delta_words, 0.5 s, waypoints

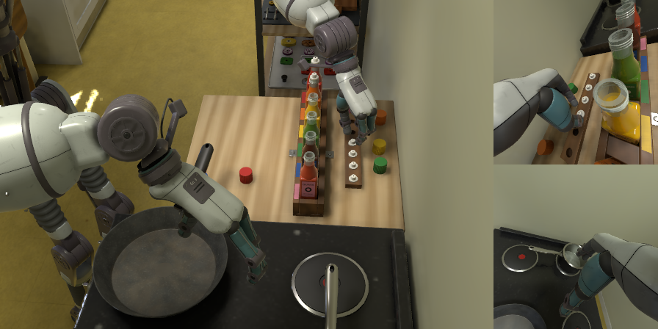R -84 760 570, 0 100 0, 83 0 -55, 119, tips 21 -14 152, 30 130 154, 6 130 155. L 217 1034 1122, 0 100 0, -56 0 83, 12, tips 21 -35 153, 23 -81 155, 8 -54 93. Base. Camera 1084, -4 71 70, 100 5 0

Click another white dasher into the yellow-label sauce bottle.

R right 0i500500500m500500500 L right 1 down 19 tipaway 0 close 12t500492500i502510500m500500499 B500500500
